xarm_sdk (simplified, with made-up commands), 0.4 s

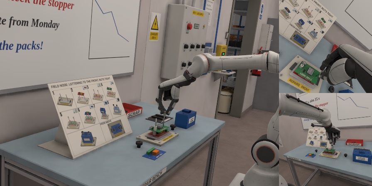R 543 9 129, 5 -1 -100, 100 0 5, 3, tips 20 55 177, 34 79 178, 8 79 178, -14 59 85, -31 57 77. Base. Camera -67 1358 513, 48 -85 -21, -85 -51 10
arm.set_servo_cartesian([542.7, 9.2, 128.9, 177.1, 0.4, 89.9])
arm.set_gripper_position(21)
arm.move_thumb(20.5, 54.6, 176.9)
arm.move_index(33.6, 79.1, 178.3)
arm.move_middle(8.4, 79.3, 177.9)
arm.move_ring(-13.8, 59.0, 85.2)
arm.move_little(-30.8, 57.2, 77.4)
base.move(0.0, 0.0, 0.0)

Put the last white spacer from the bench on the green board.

arm.set_servo_cartesian([542.7, 9.9, 126.3, 177.1, 0.4, 89.9])
arm.set_gripper_position(0)
arm.move_thumb(20.9, 58.9, 175.8)
arm.move_index(32.9, 76.6, 177.8)
arm.move_middle(9.2, 77.7, 177.8)
arm.move_ring(-14.0, 59.2, 84.6)
arm.move_little(-30.3, 57.2, 77.4)
